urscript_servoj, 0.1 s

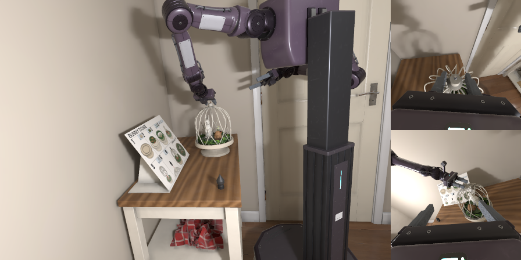R joints -17 22 -3 132 -70 -2 -128, 318 13 380, 17 96 -23, 88 -26 -40, 110. L joints 10 100 -55 124 3 12 -118, 415 257 302, 54 -62 -57, -75 -66 0, 44. Torso joints 930. Base. Camera -665 811 448, 90 -37 -24, -40 -91 -12
servoj([-0.3027, 0.3893, -0.0511, 2.3079, -1.2147, -0.0384, -2.2310]) # right
rq_move(0) # right
servoj([0.1701, 1.7424, -0.9614, 2.1648, 0.0502, 0.2100, -2.0598]) # left
rq_move(152) # left
set_torso([0.930])
set_base([0.000, 0.000, 0.0000])

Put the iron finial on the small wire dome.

servoj([-0.3011, 0.3889, -0.0518, 2.3066, -1.2149, -0.0388, -2.2304]) # right
servoj([0.1711, 1.7670, -0.9687, 2.1723, 0.0640, 0.2220, -2.0502]) # left
set_base([0.000, 0.000, -0.0001])
